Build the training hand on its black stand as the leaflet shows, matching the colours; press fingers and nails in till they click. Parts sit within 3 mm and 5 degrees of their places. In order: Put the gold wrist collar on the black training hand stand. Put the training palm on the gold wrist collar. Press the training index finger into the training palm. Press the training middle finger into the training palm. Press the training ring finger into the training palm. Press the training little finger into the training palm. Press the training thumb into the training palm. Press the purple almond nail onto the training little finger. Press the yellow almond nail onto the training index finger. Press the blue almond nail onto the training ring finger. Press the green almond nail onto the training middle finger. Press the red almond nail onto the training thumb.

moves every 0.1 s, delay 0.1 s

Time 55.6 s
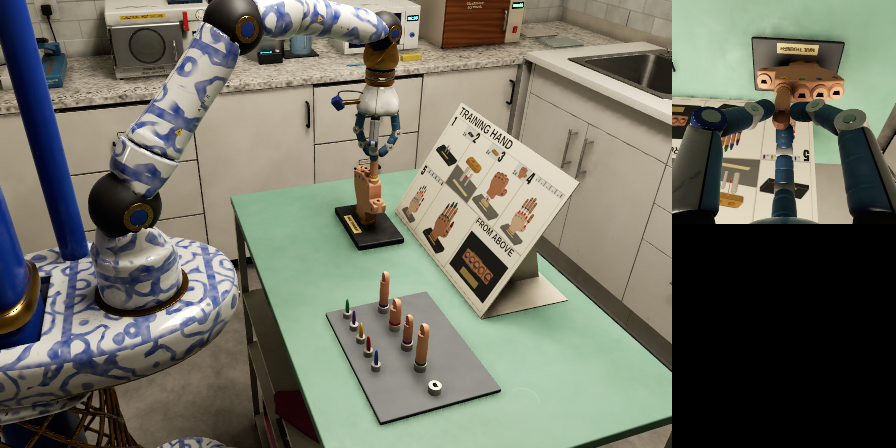C531 R521622541498600496518504598016t500482645i512508644m488508644e457550495

R501469493t500500501i502501501m498501501
R502477484t500498501i504502502m496502502
R503485474500502500500i505502502m495502502
R505494459500503500500t500498501m496502502
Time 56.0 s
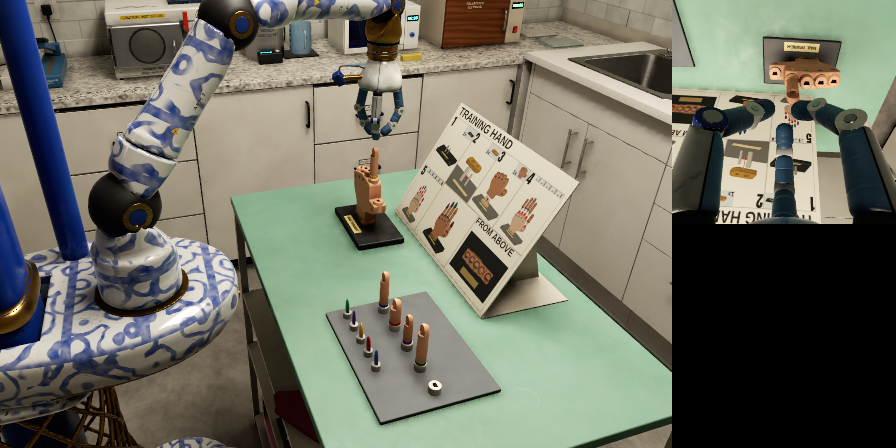C531 R522612534498600496519504598021t500481646i515509645m485509645e456547491

R507501448500504500500
R508507441500506500500i502501501
R508511439500508500500
R508513440500510499500
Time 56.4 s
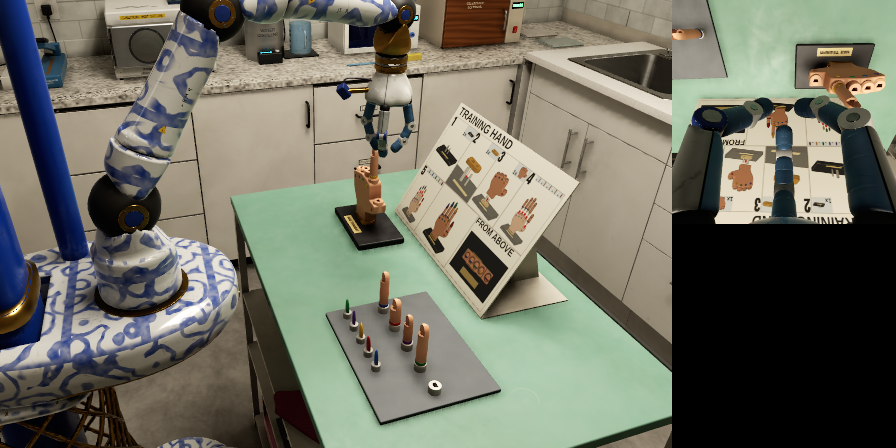C531 R525613514498600497526504597025t500479647i518510646m482510646e453542483

R508514440500511499500
R507513439500512499500e496495485
R507513439500513499500
R508513440500514499500
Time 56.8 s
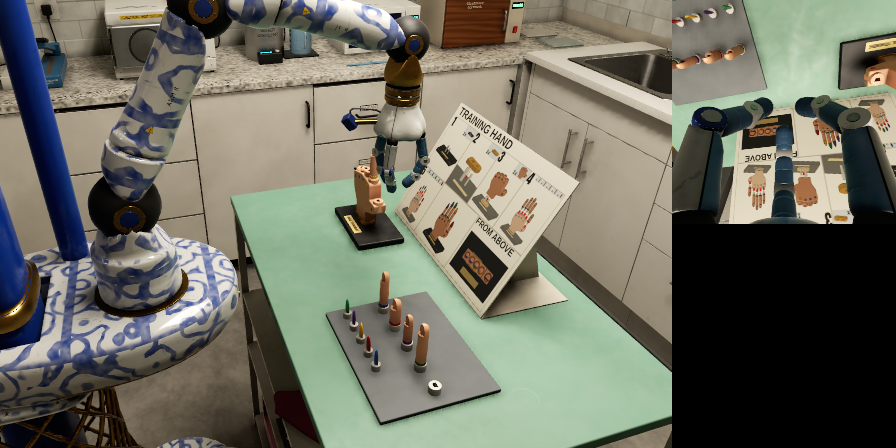C531 R528620485499600498544502590025t500479647i518511647m482510646e450538473

R508514439500514499500
R508514439500512500500
R508514440500510499500
R508515440500509499500
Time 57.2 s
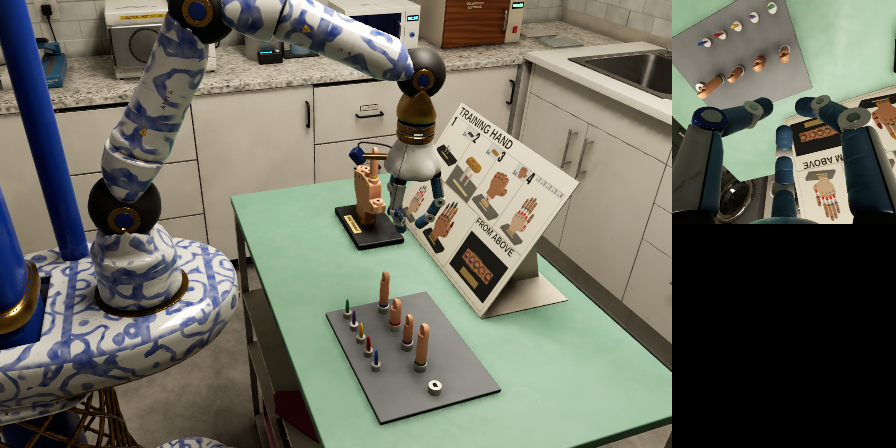C531 R531626459499600499559501581025t500479647i518511647m482510646e454539466

R507516441500508499500
R507519444500506500500
R507523450500504500500
R505527462
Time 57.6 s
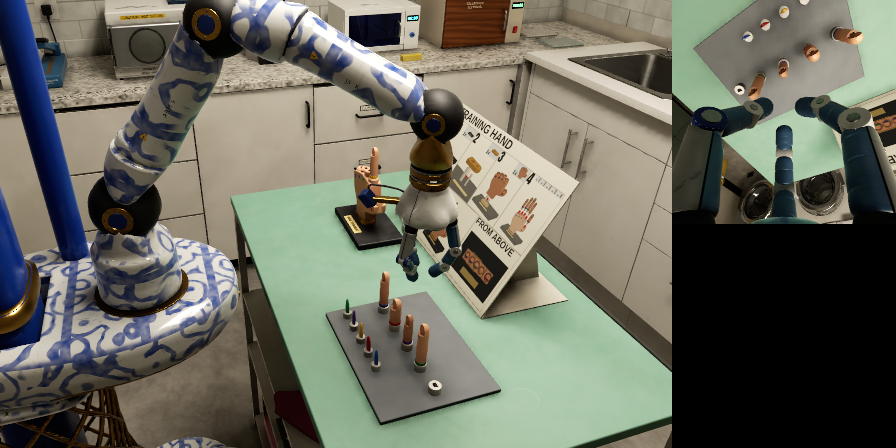C531 R534634436499600500566500575025t500479647i518511647m482510646e461543459

R503528475499501499500
R502524488
R501519496
R500510500
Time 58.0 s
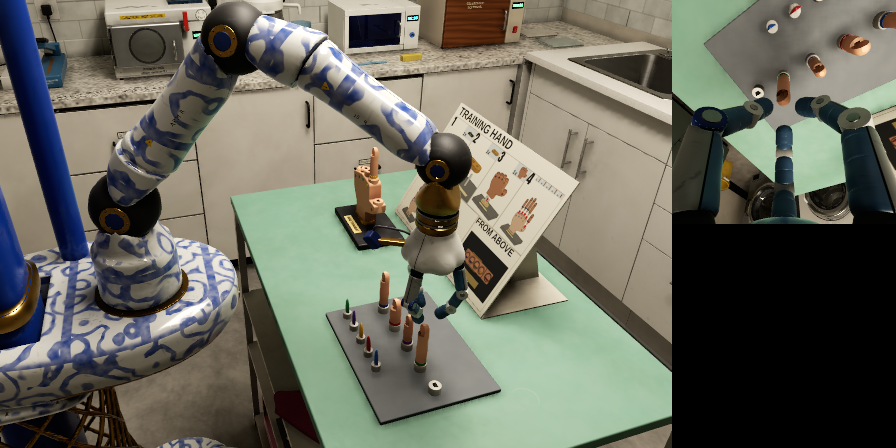C531 R535644429500600500567501574025t500479647i518511647m482510646e465546456

hold
hold
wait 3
R500500501
hold
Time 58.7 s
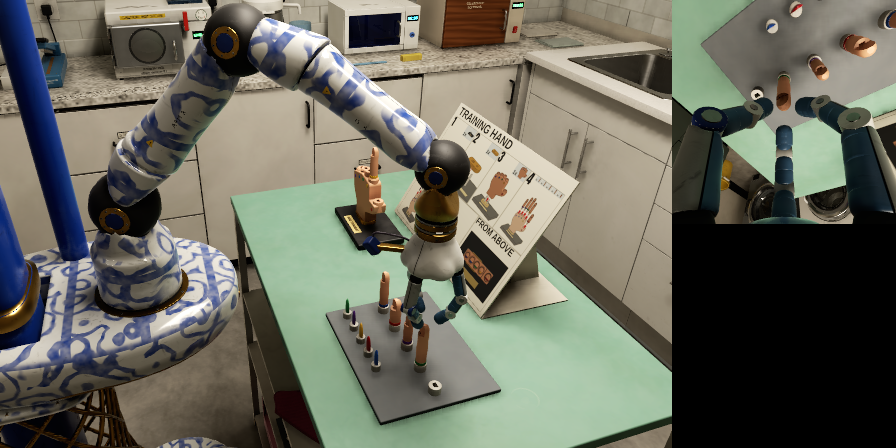C531 R535645429500600499567501574025t500479647i518511647m482510646e466547456

hold
hold
R501504499501500500500
R501510499
R501520499
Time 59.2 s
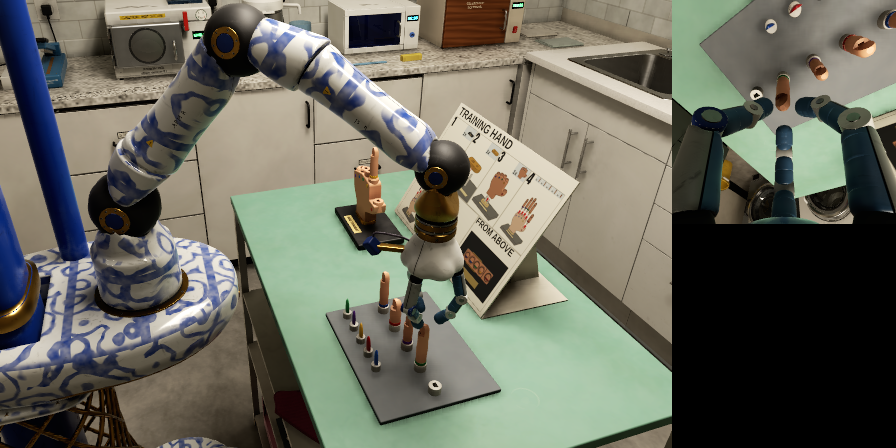C531 R535647429500600500567500574025t500479647i518511647m482510646e467548456

R500526500
R500521500
R500511499
R499504500
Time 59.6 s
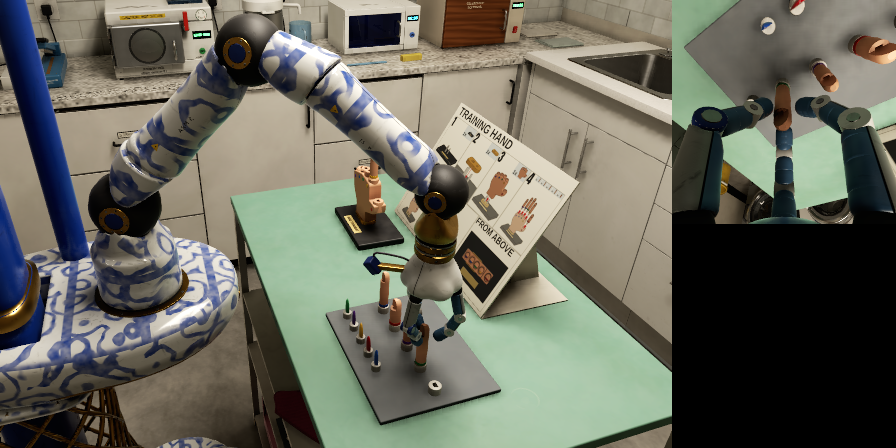C531 R535655429500600500567500574025t500479647i518511647m482510646e470550455

hold
hold
hold
Rt500505500i496498500m504498500
hold
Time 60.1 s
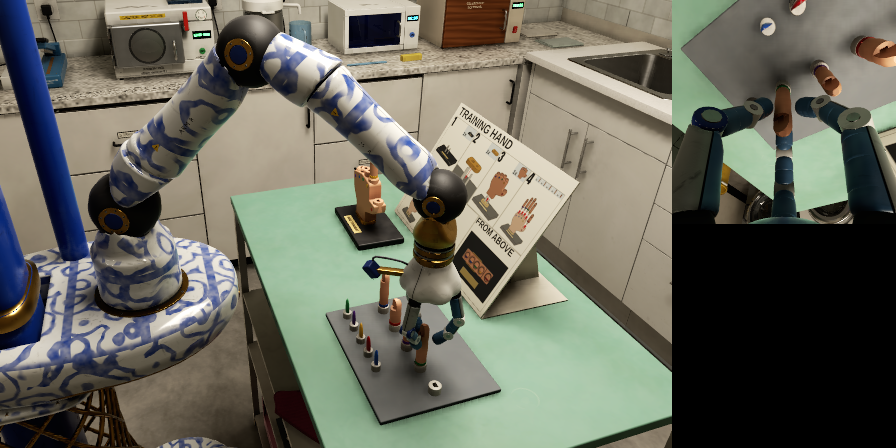C531 R535656429500600500567500574025t500480647i518511647m482510646e470551455

Rt500505500i496497500m504497500
Rt500505500i496497500m504497500
Rt500505500i495497500m504497500
Rt500502499i497498499m503499499
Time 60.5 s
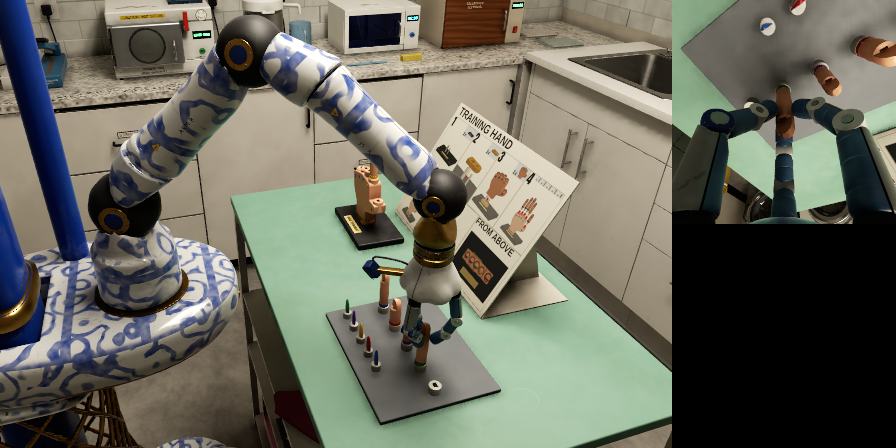C531 R535656429500600500567500574015t500485647i514508647m486508647e470550455

Rt500505497i493496496m507496496
Rt500508495i489494493m511494493
Rt500509495i489494493
Rt500508496
R500497500
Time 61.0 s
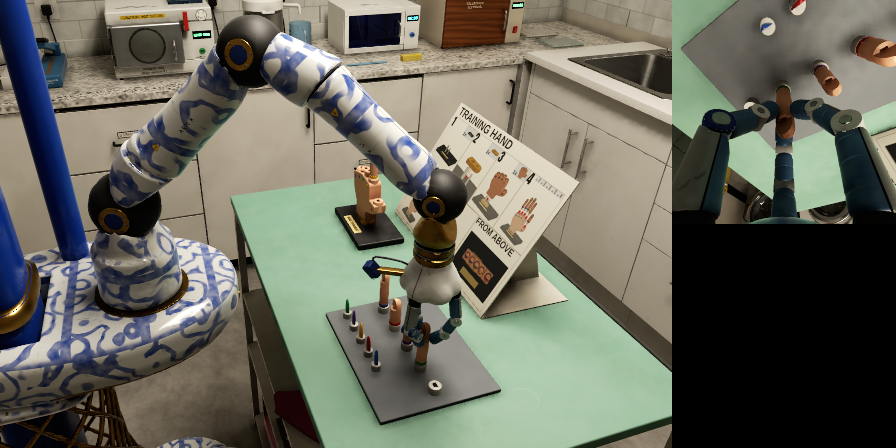C531 R535656429500600500567500574013t500486646i513508646m487507646e470551455

R500492500
R500484500
R499476501
R496466505
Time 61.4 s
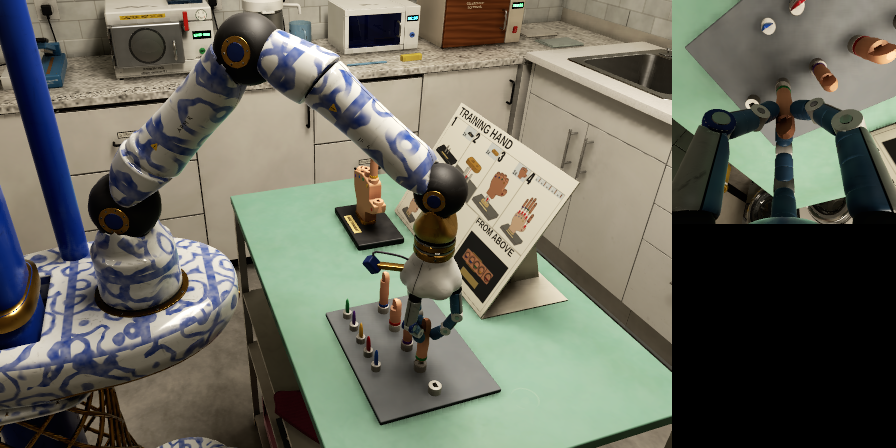C531 R535653429500600500567500574013t500486646i513508646m487507646e469549455

R491457513e478483510
R484452523
R477455533
R471460540
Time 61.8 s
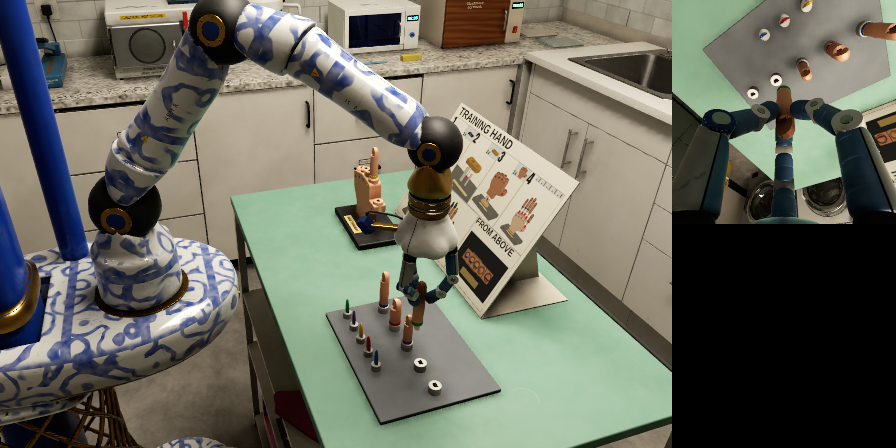C531 R532636434501600500567500574013t500486646i513508646m487507646e459542459

R468466545
R467470548
R468472550
R470472551
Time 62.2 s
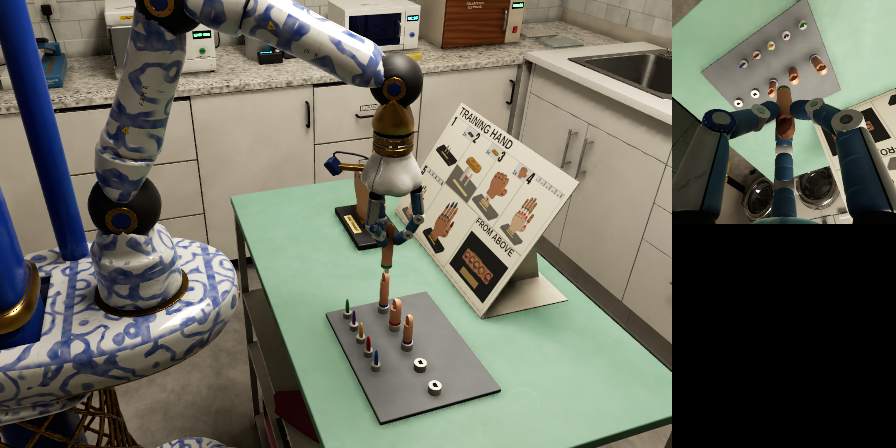C531 R519621452501600500567499574013t500486646i513508646m487507646e441534463

R474471553
R479471554500501501500
R483470556
R489470557
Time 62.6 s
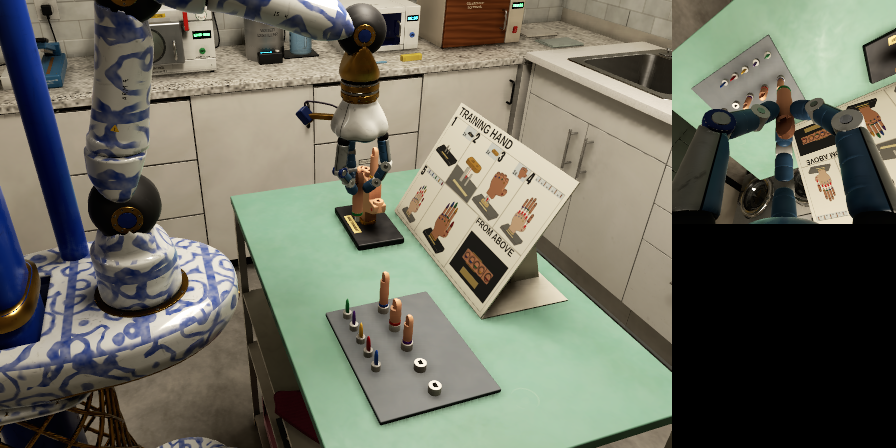C531 R507607477501600499568500574013t500486646i513508646m487507646e427530464

R494471558501500501500
R500471559
R504471559
R509472558
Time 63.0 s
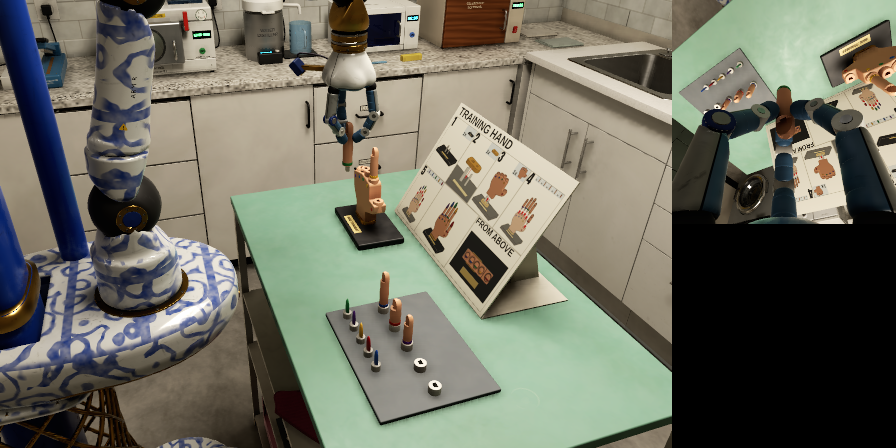C531 R506594501501600499568500574013t500486646i513508646m487507646e432532470

R514473558
R517476556
R517480553501501500500
R516489548
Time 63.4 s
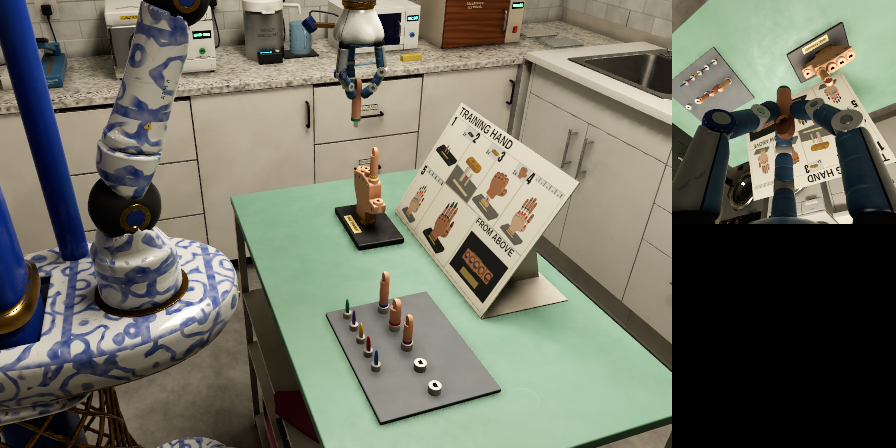C531 R512583525500600499568501573013t500486646i513508646m487507646e447539483

R514502541
R512518534
R510532529
R508545523
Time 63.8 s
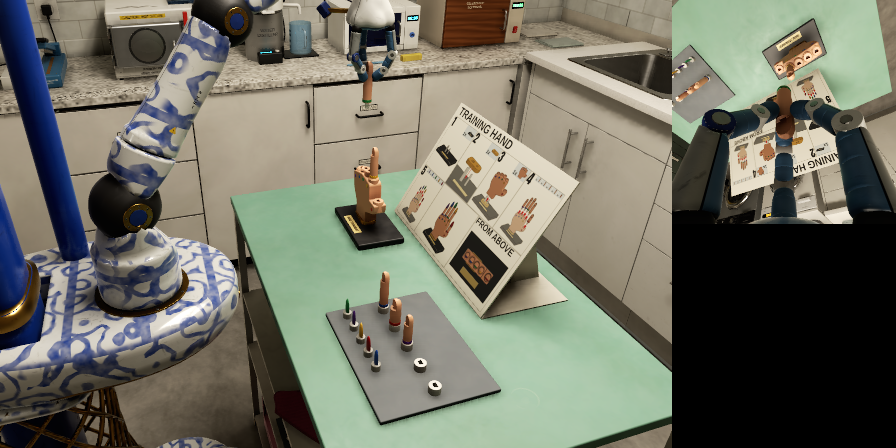C531 R517586541500600499568500573013t500486646i513508646m487507646e456549494

R505555516
R503556509501500500500
R502550504
R501539501
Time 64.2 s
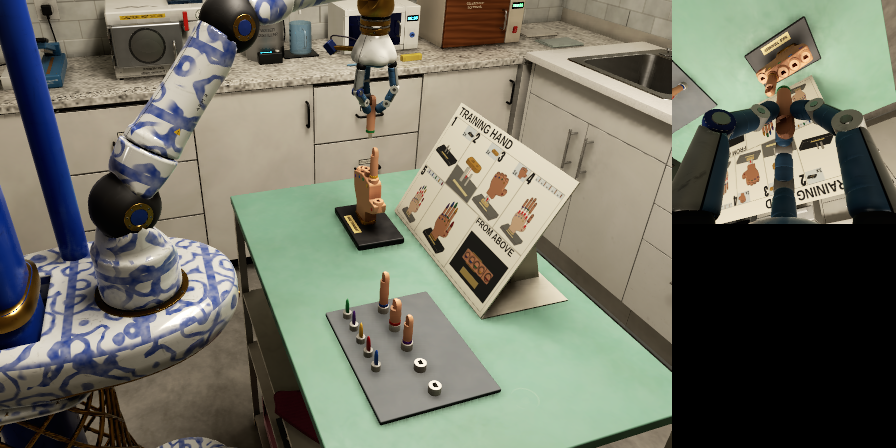C531 R519608547500600500568501573013t500486646i513508646m487507646e457550495

R500528500
R500516500
R500507500
hold
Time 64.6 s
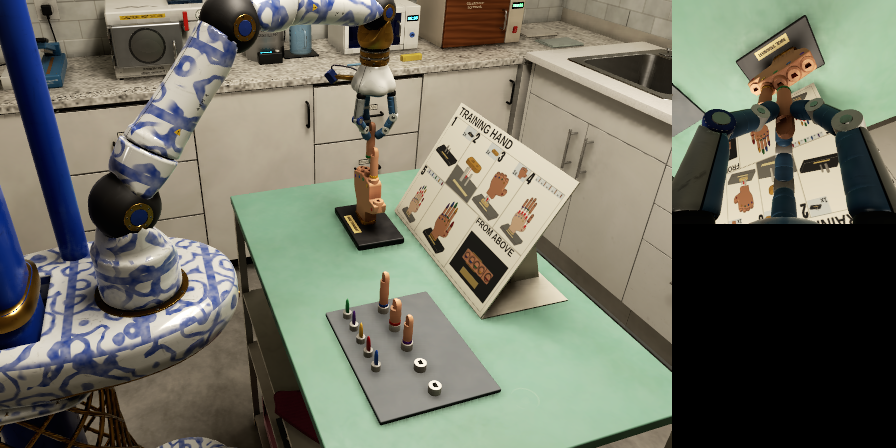C531 R519618547500600500568500573013t500486646i513508646m487507646e457550495

Ri490493494
hold
R499501498501498499500
R498505495501495498500
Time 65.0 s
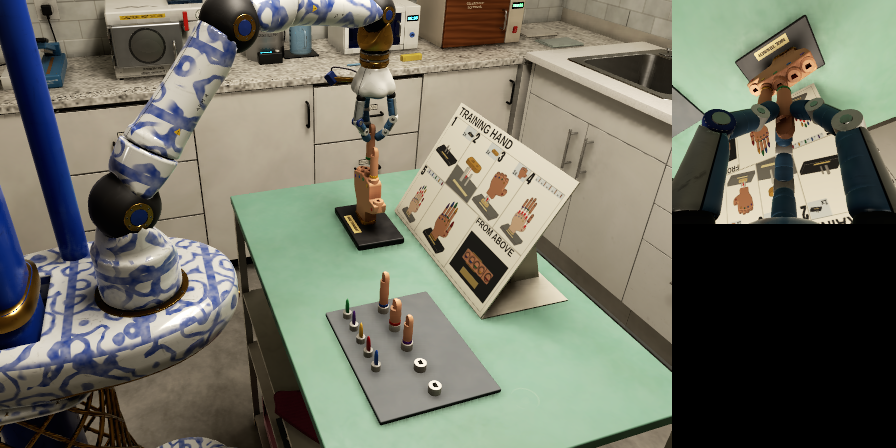C531 R519619547500600500568500573013t500486646i513507646m487507646e456549495

R498506494501495498500
R499505497501497499500
R500504499
R501504500
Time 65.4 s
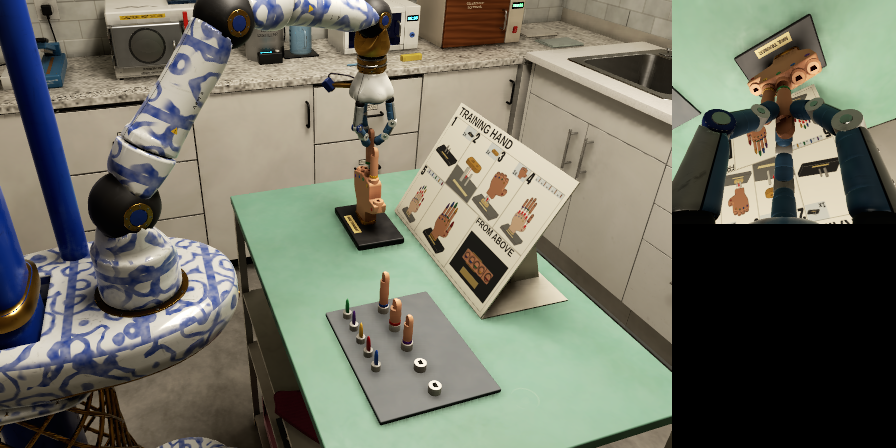C531 R519621545502600502564497577013t500486646i513507646m487507646e455547493

R501504500
R501504500
R500503500
hold
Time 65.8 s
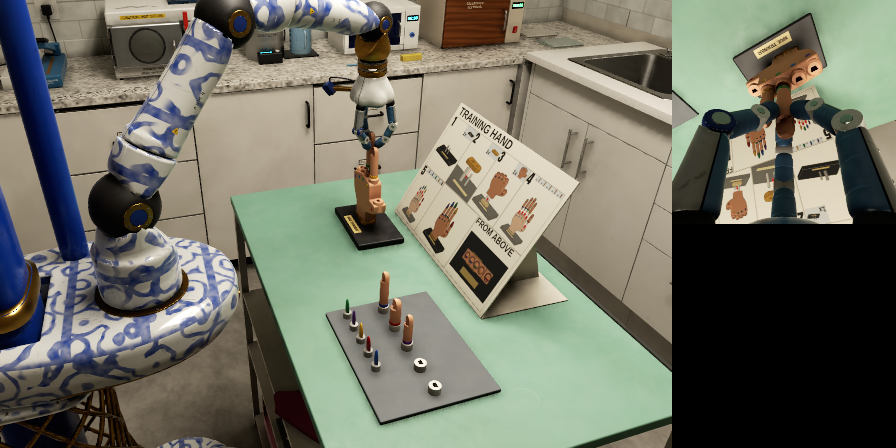C531 R519623545502600502564497577013t500486646i513507646m487507646e455548493

hold
hold
R500501499t500513493i484490490m517492490
R499503499t500519489i476486483m525487483e497500503
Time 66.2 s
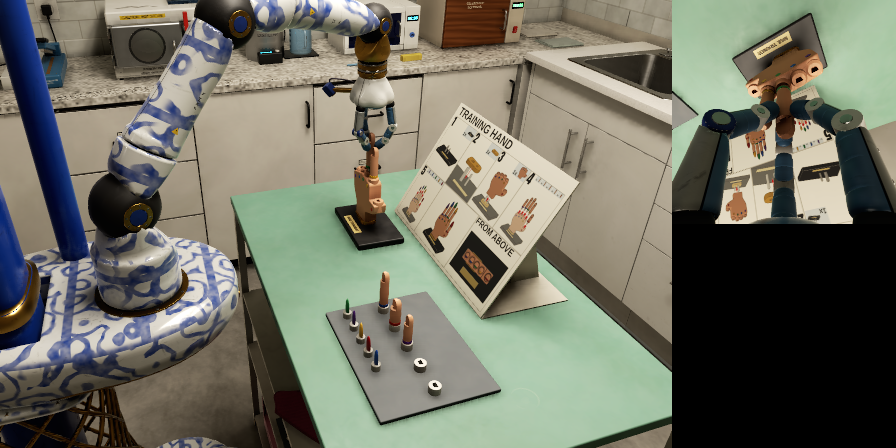C531 R519623545502600502564497577013t500486646i513507646m488507646e455548493

R499503500t500520489i475485483
R500503500t500519489m525487483
R501504500
R501505500i475486482
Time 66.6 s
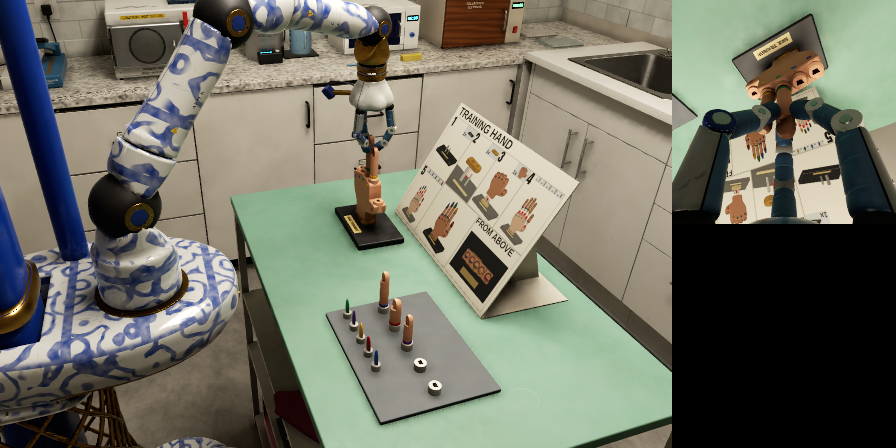C531 R519625545502600502564497577011t500487646i513507646m488507646e455548494

R500505500
R500507500
R500510500
R500512500499500500500
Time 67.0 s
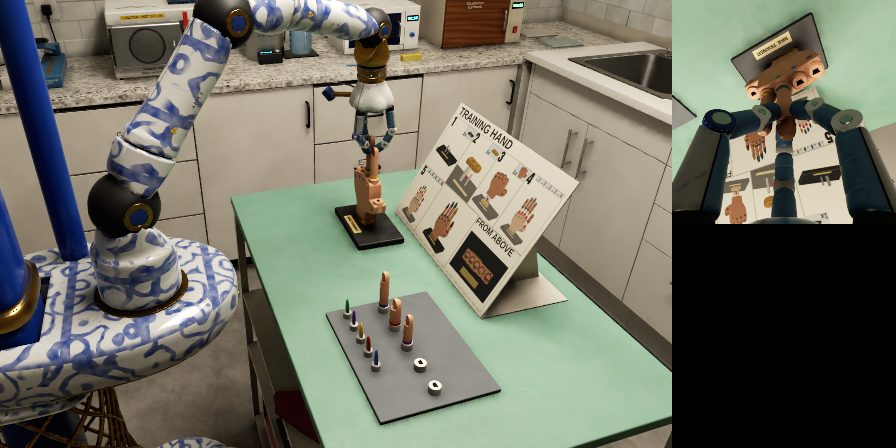C531 R519625545503600502564496577011t500488645i513507645m488507645e455548494

Rm524486483
hold
R500505501
R500501500
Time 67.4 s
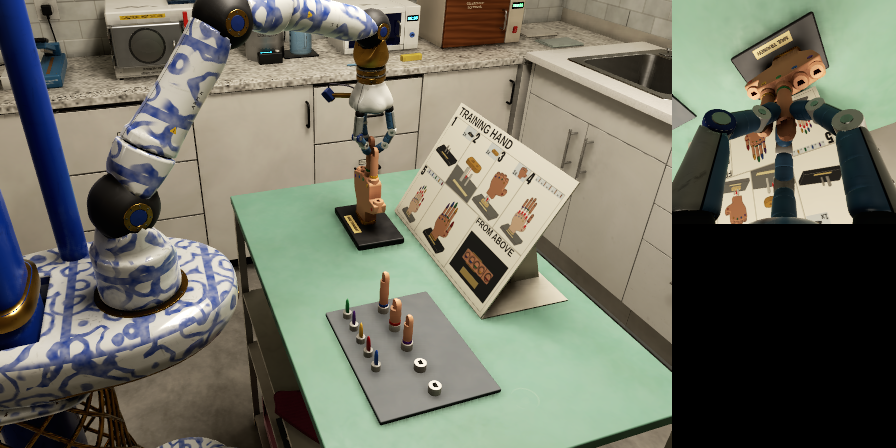C531 R519625545503600502564497577011t500488645i513507645m488507645e455548494

R500498500
R500495500
hold
hold
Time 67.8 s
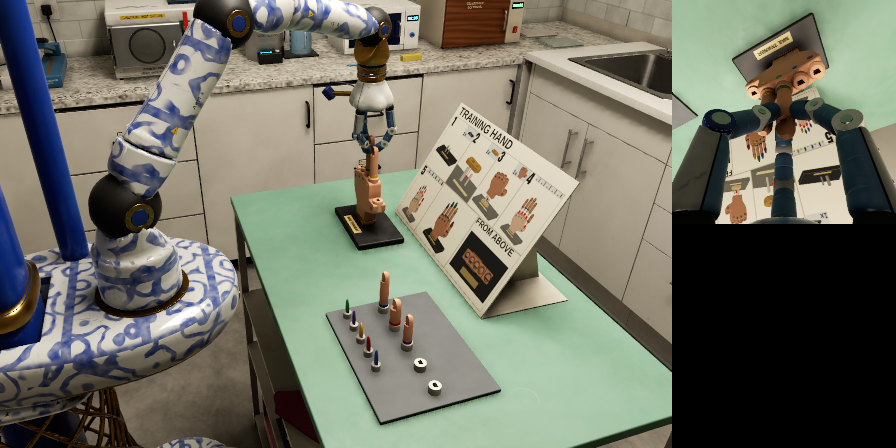C531 R519625545503600501564497577011t500487645i513507645m488507645e455548494

R500498500
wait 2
R500501500t500514492i481489488m519490488
R500503500t500505498i493496497m507496497
Rt500499500i501500500m499500500
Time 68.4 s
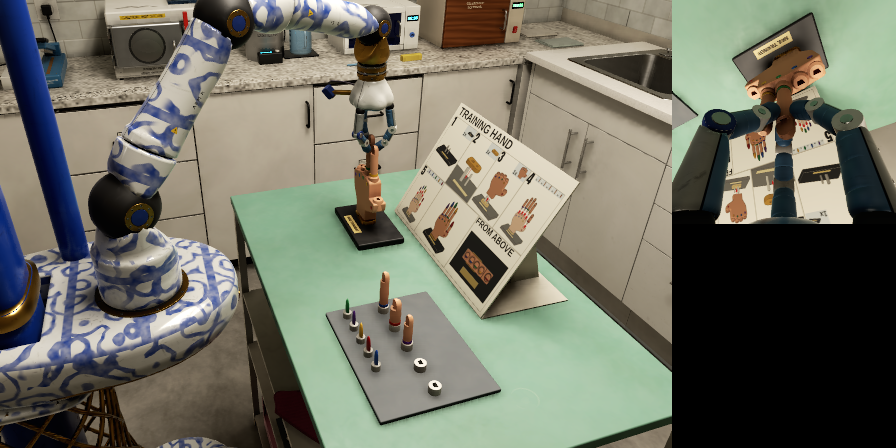C531 R519624545503600501564497577012t500487645i513507646m488507646e455548494

Rt500499500i501501500m499501500
Rt500499499i501501499m499501499
R500499500t500499499i501501499m499501499
R500491499t500498500i502501500m498501500
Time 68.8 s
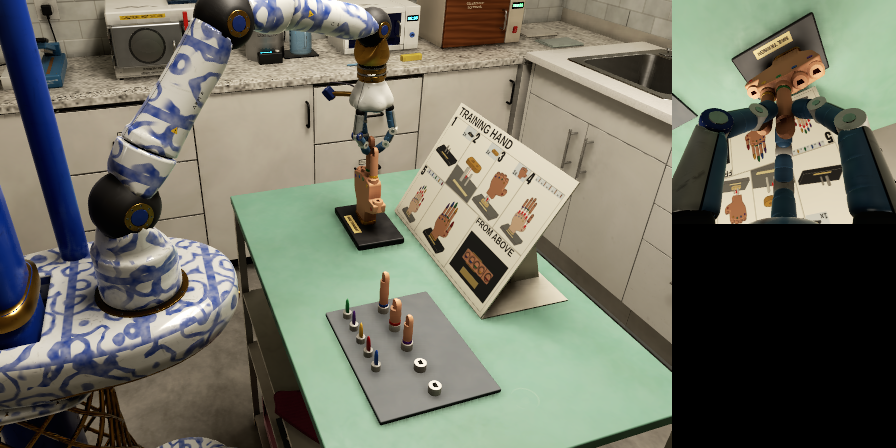C531 R519625545503600501564497577017t500484646i515509646m486508646e455548494

R500480499t500498500
R500471499t500498500i501500500
R500467499t500498500i501501500m498501500
R500471493t500498501i501501501m498501501
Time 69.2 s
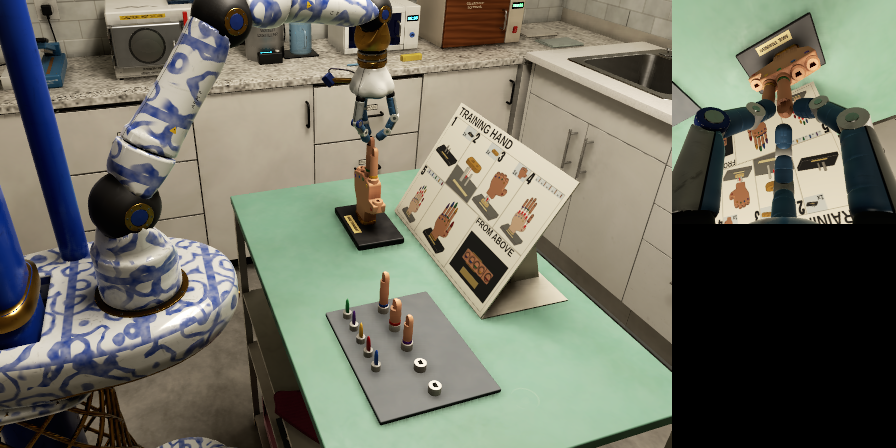C531 R519614545503600502564497577021t500482646i517509646m484509646e454547493

R501480484t500498501
R502491471
R502501459m500501500
R502510449
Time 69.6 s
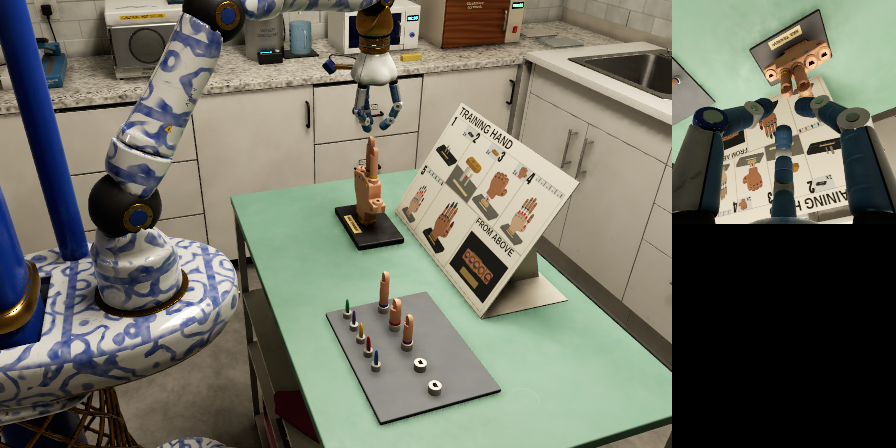C531 R520609536503600502564497577024t500480646i518510647m482510647e452544489

R503517443499501501500
R503521441
R503523441499501501500
R503522441499501501500
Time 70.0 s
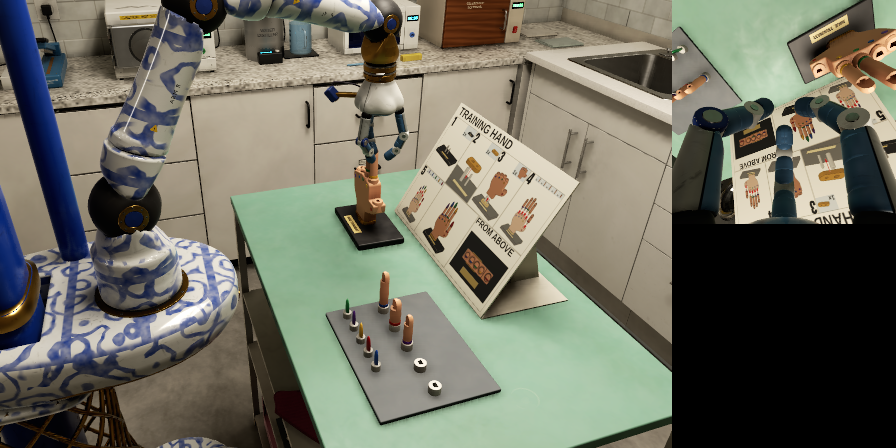C531 R521617512502600501565498576024t500480647i518510647m483510647e447538479

R503522441499502501500
R503524441
R503524442
R503528444499501501500
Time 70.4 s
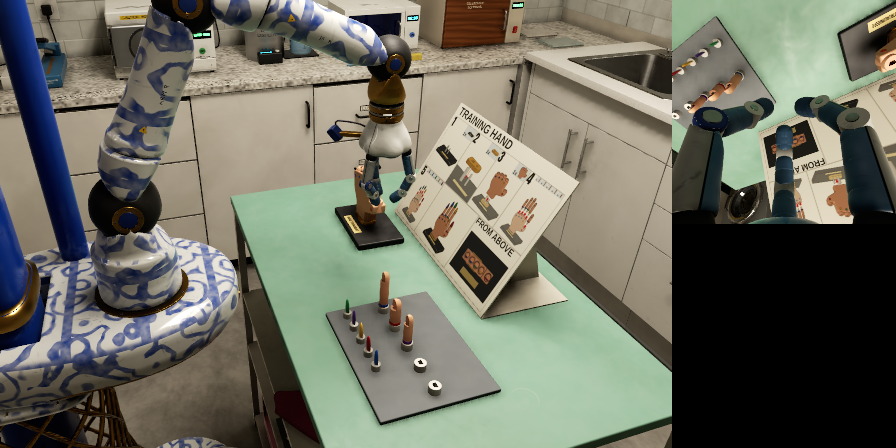C531 R522628484501600501566499575024t500480647i518510647m483510647e446536470

R503531449
R502533462
R501533475
R501527487
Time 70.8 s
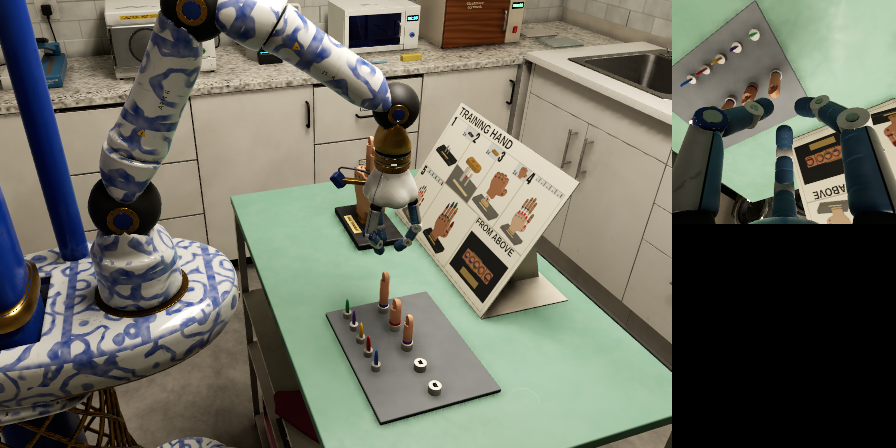C531 R523640468500600501567500575024t500480647i518510647m483510647e450538467

R500520495
R500510500
R500503501
R500500500
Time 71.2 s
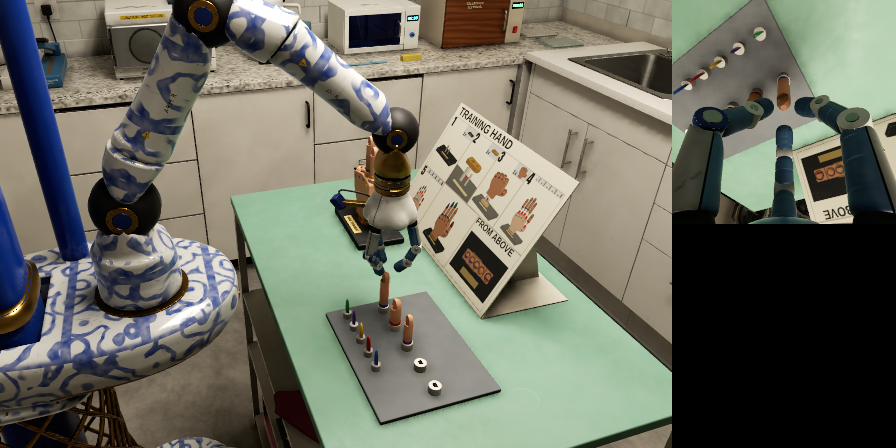C531 R523647466500600500567500575024t500480647i518510647m483510647e454540466

hold
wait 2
R500504500
R500510500
R500519500
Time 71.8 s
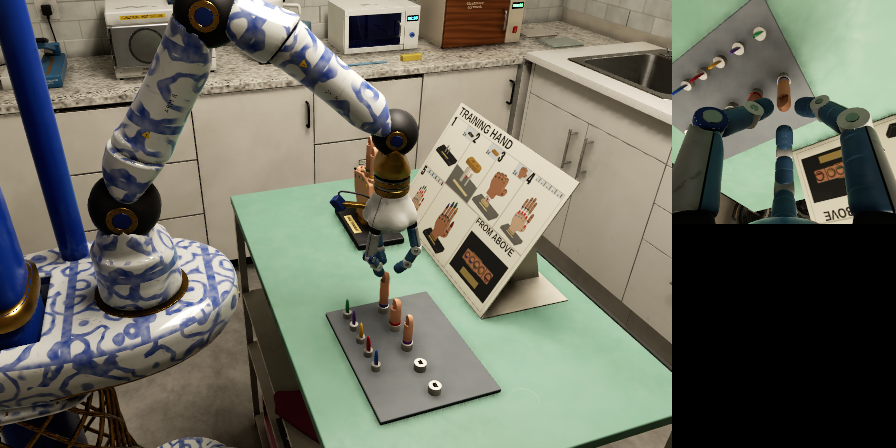C531 R523649466500600500567500575024t500480647i518510647m483510647e455540466

R500524500501500500500
R500520500
R500511500
R500504500
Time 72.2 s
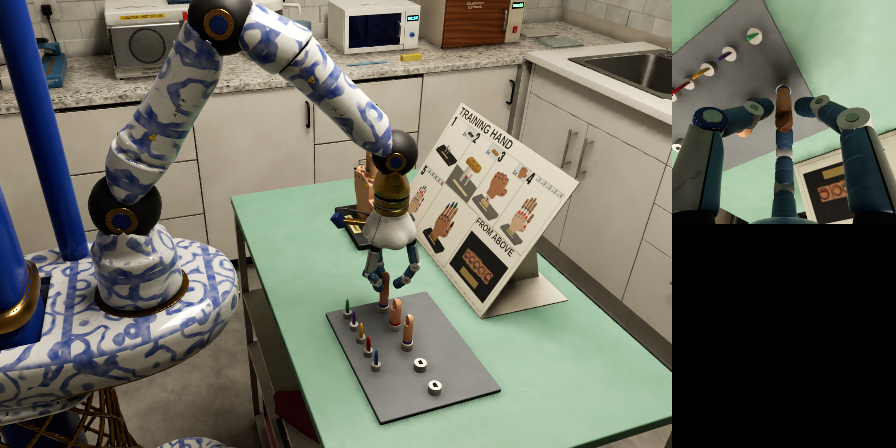C531 R523657466500600501567499574024t500480647i518510647m483510647e459542467

R499501500
hold
hold
Rt500503500i497499500m502498500
Rt500505500i495498500m504497500
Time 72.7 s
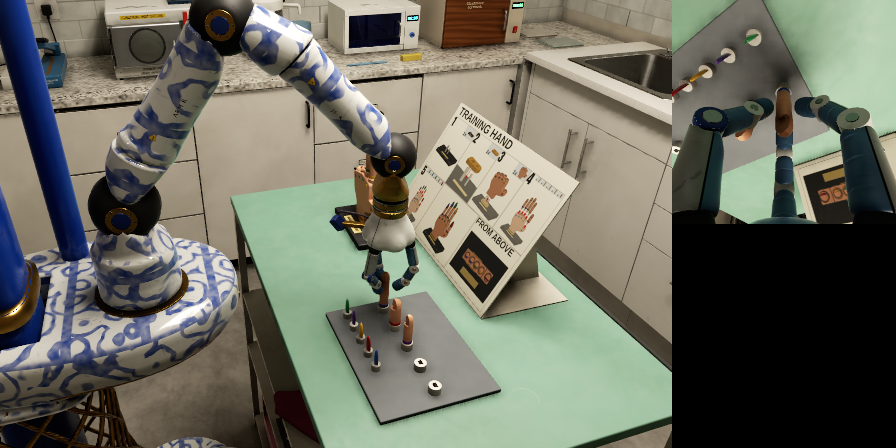C531 R522657466500600501567499574023t500481647i517510647m483510647e459543467

Rt500505500i495497500m504497500
Rt500505500i495497500m505497500
Rt500505500i495497500m505497500
Rt500501499i498499499m501499499
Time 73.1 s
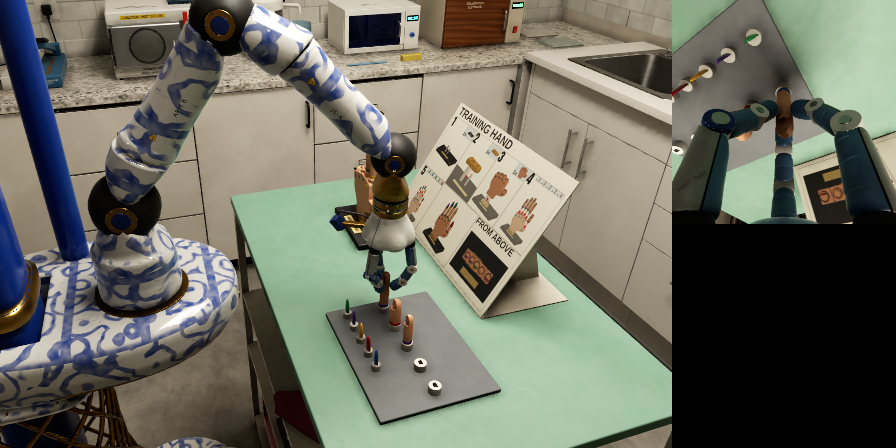C531 R522657466500600501567499575014t500485647i513508647m487508647e459543467

Rt500504497i494496496m505497496
Rt500507496i490494494m509495494
Rt500509496i488493493m511494494
hold
R500499500i489493494
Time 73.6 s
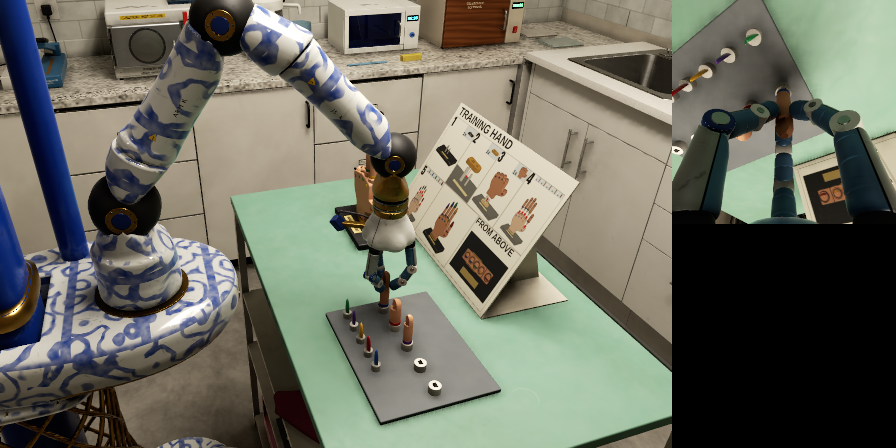C531 R522657466500600501567499575012t500486646i512507647m488507646e459543467

R500494500
R500488500
R500480500
R499472501
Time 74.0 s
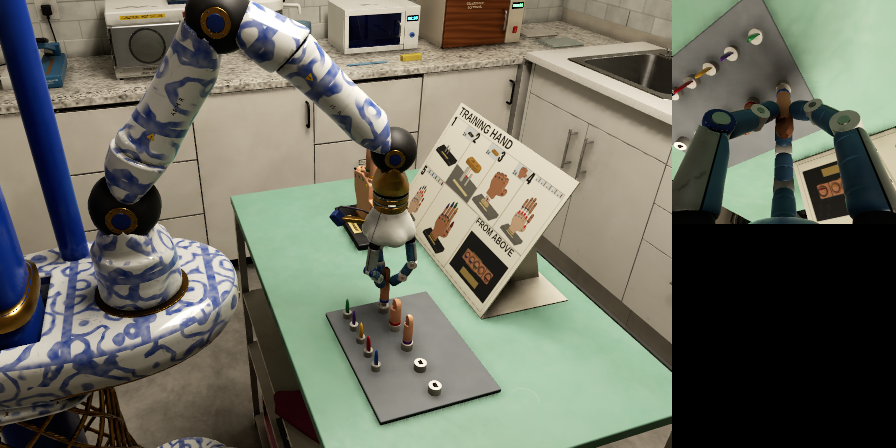C531 R523653466500600501567499575012t500486646i512507647m488507646e457541466

R494461505
R489453510
R481453517
R473460524
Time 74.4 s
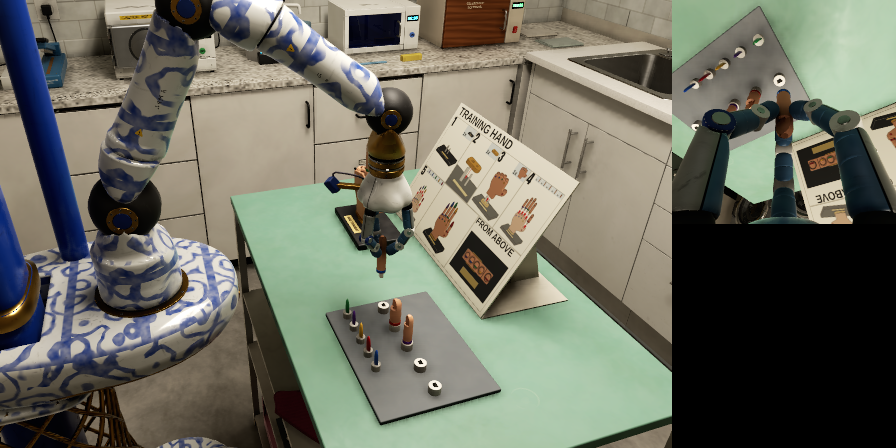C531 R519637469501600501567499574012t500486646i512507647m488507646e449537466

R465470532
R458478539499501501500
R454486542
R453491543
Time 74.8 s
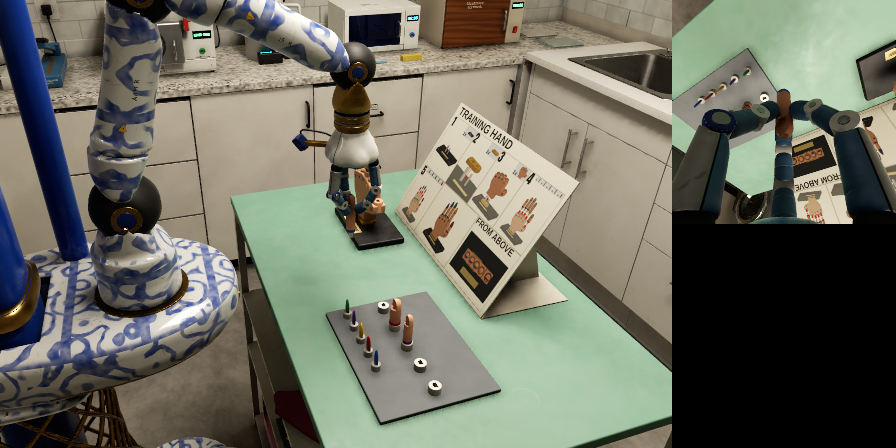C531 R504625484501600500567499574012t500486646i512507647m488507646e433531465

R453492545
R454492548
R460492550
R467492553
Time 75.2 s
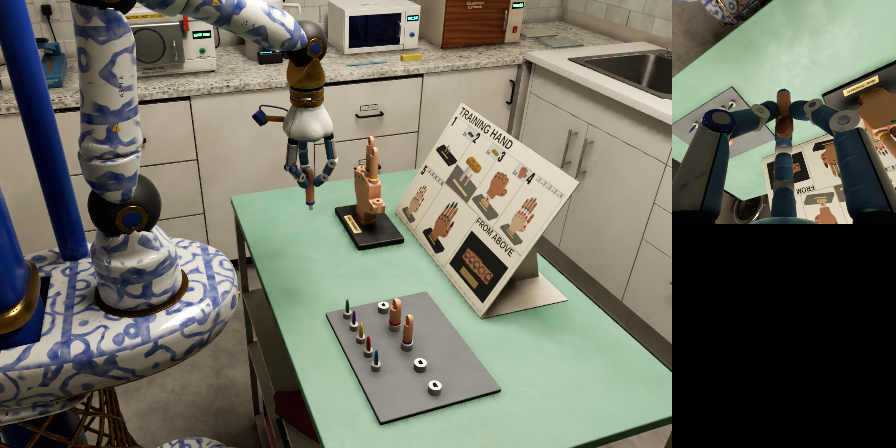C531 R484621506501600500567500574012t500486646i512507647m488507646e420529464

R480491553
R492492552
R508493548
R523494545
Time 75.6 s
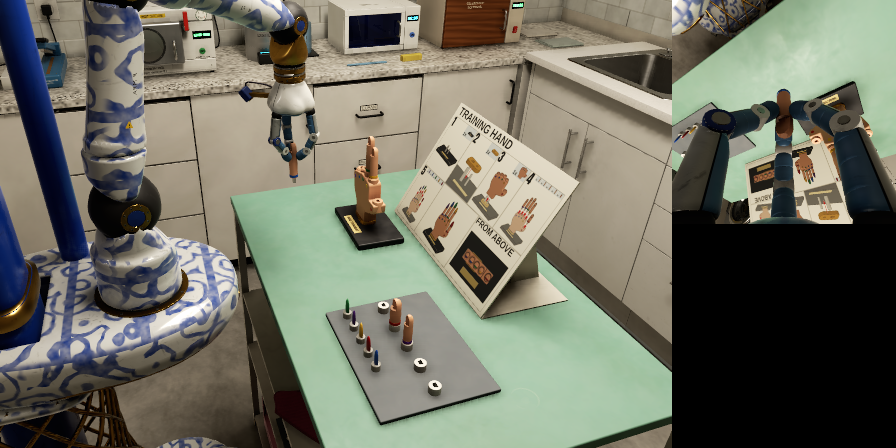C531 R480618527500600500567500574012t500486646i512507647m488507646e426531471

R538494541500501500500
R549495537
R554497533
R555499530
